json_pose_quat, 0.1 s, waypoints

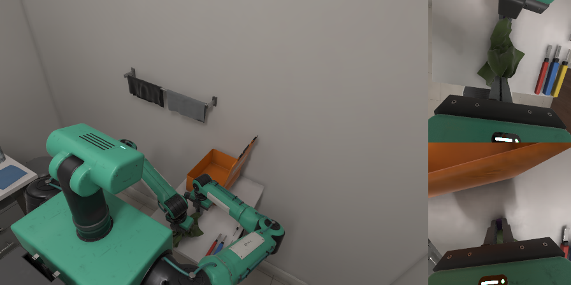R 560 -14 14, 0 0 -100, -4 -100 0, 12. L 398 -23 76, 20 -3 -98, 1 -100 3, 2. Base. Camera -135 -372 1063, 72 34 -61, 49 -86 10
{"right": {"position": [0.560, -0.014, 0.014], "rotation": [0.001, -1.000, 0.022, -0.001], "gripper": 0.012}, "left": {"position": [0.398, -0.023, 0.076], "rotation": [0.014, 0.995, 0.008, 0.103], "gripper": 0.002}, "base": [0.000, 0.000, 0.000]}

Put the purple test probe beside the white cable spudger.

{"right": {"position": [0.561, -0.014, 0.015], "rotation": [-0.001, -1.000, 0.022, -0.006], "gripper": 0.008}, "left": {"rotation": [0.013, 0.995, 0.010, 0.100], "gripper": 0.003}, "base": [0.000, 0.001, 0.000]}
